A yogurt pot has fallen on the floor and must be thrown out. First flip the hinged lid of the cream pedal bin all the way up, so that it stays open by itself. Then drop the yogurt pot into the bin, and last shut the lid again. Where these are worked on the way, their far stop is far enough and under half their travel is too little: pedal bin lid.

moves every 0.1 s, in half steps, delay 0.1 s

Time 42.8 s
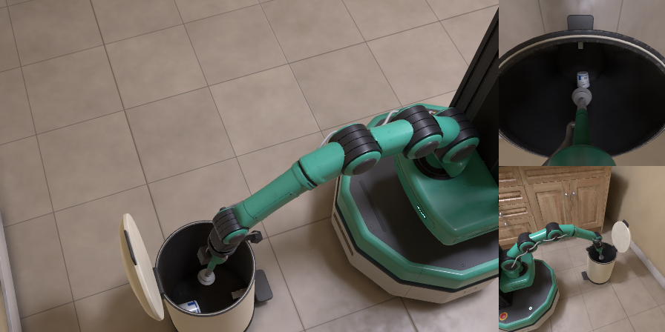C562 R472888377475596489540500408040e555788413

hold
R502476502498500502500
R504452502498500504500
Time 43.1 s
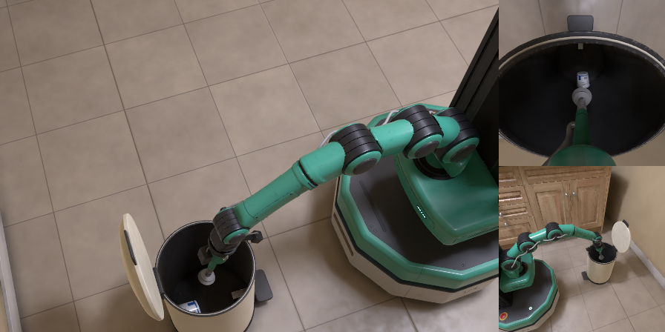C562 R472887377475596489540500408040e556786414

R502430502496500510500
R504420502494500514500
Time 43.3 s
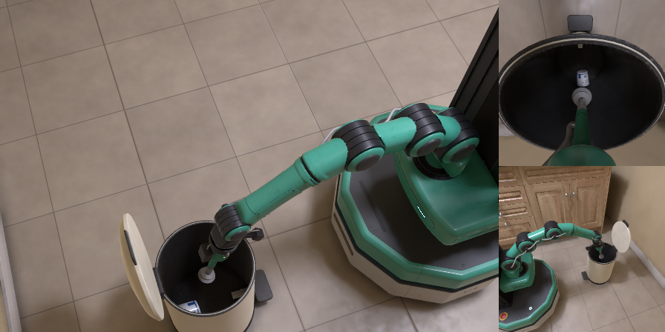C562 R472881377473595488540500408040e559781415

R502412502489500522500
R500420502487500530500
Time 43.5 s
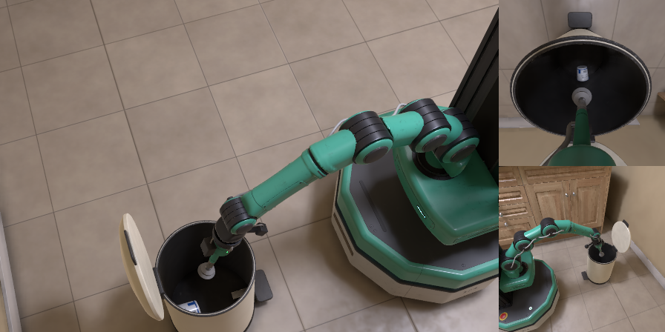C562 R473872377466593485540500408040e564773417

R498432500485500533500
R498440498485500533500
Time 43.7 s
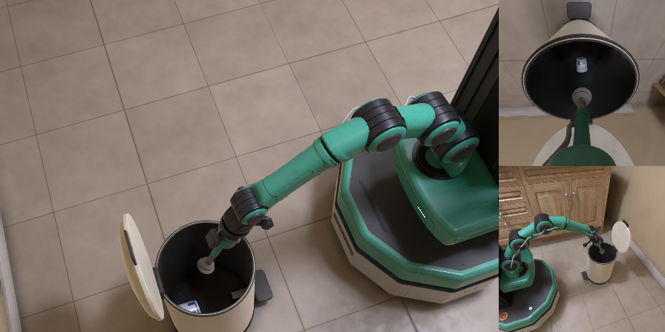C562 R472864378455587481540500408040e570767420

R496446500485500533500
R494448498485500535500
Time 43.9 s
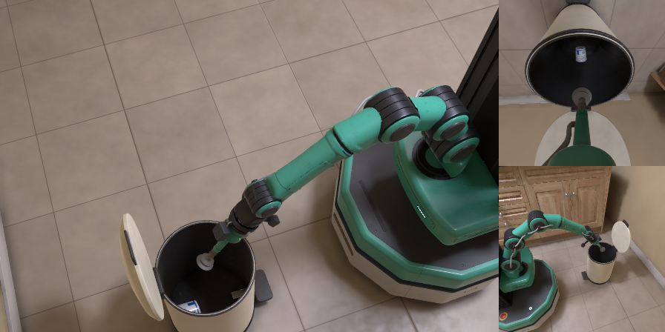C562 R472858377445580476540500408040e574763422

R492450498485500535500
R492448498483500533500
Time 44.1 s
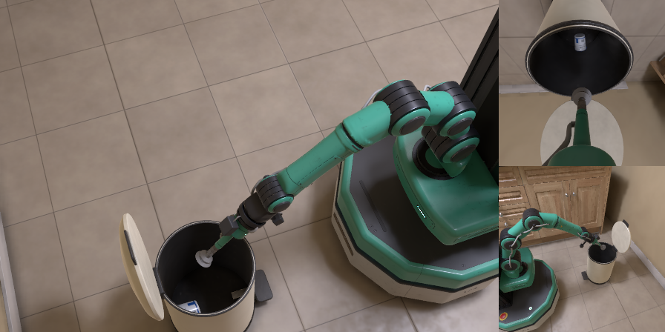C562 R471853377435570472540500408040e578761423

R488444498483500533500
R484440493485500535500
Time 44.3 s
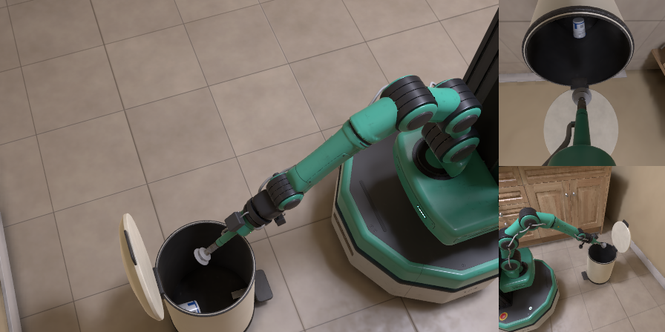C562 R470847377427560468540500408040e580759425

R478432491485502535500
R472424491485502533500
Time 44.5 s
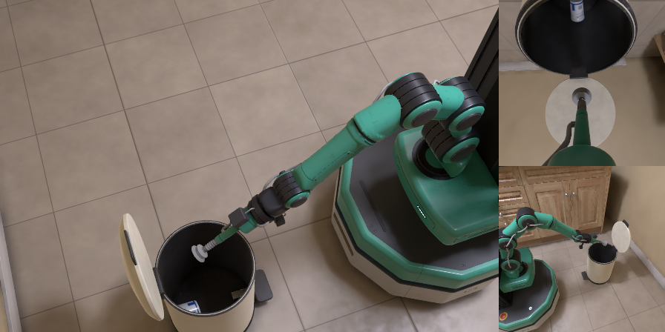C562 R469840376419548465540500408040e582759425

R464420489485504535500
R456424486485506535500e490520492
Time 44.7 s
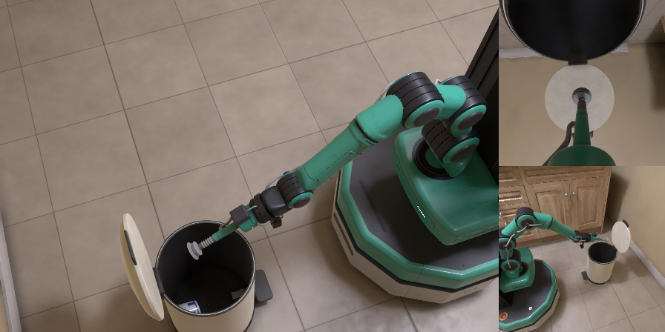C562 R465832375414535463539500408040e582759425

R441432482487506534500
R427438479489508532500
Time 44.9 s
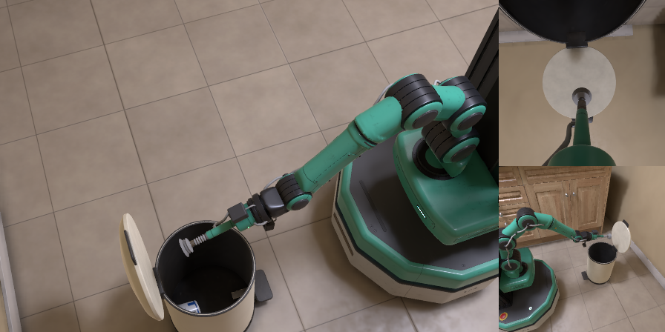C562 R460824373409522464537500407040e579763423

R423458477491506522500
R429480478494504512500
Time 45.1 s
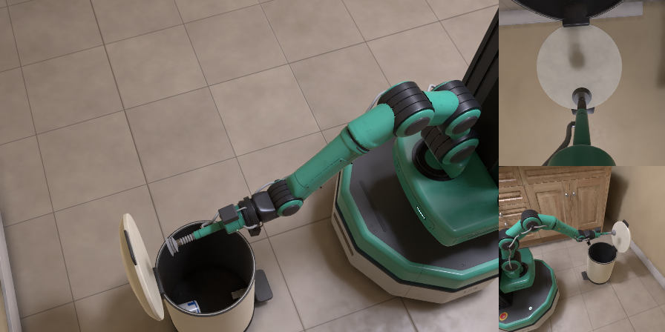C562 R451818370407511466534501406040e574767421

R441490484
R452496486
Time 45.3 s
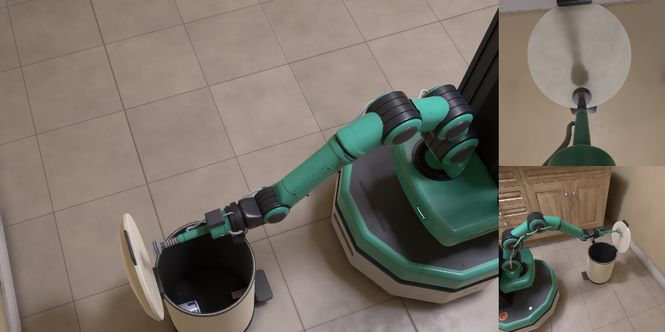C562 R444817368406508467533500406040e569771419

R470498491500500502500
R482500493
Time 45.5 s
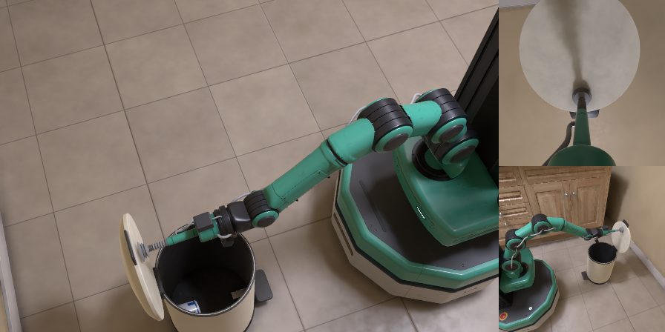C562 R439816367406507467533500406040e567774418

hold
hold
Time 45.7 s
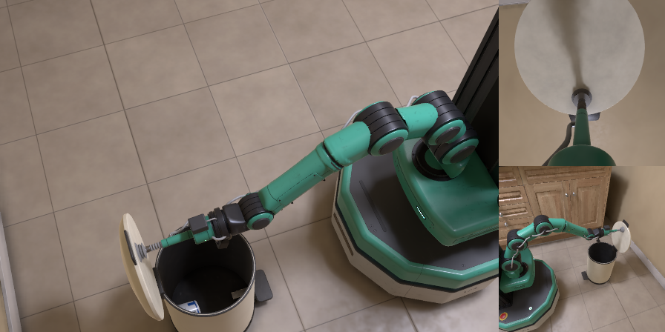C562 R438817366406507467533500406040e566774417

hold
R498498500500500500460
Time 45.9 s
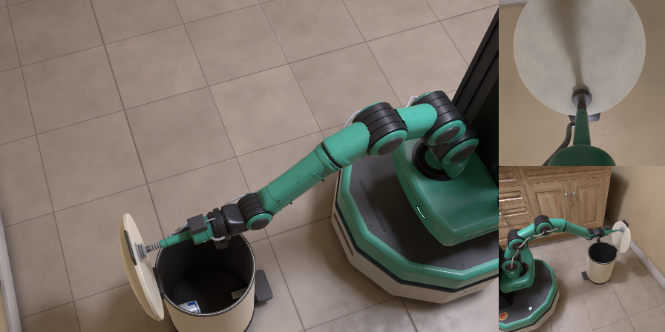C562 R438817366406507467533500406040e566774417

hold
hold
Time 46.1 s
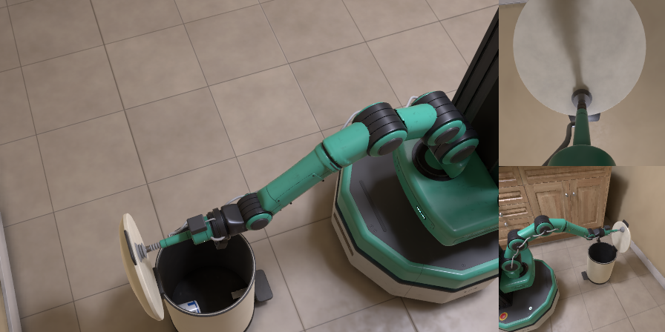C562 R438817366406507467533500406000e566775417

hold
hold
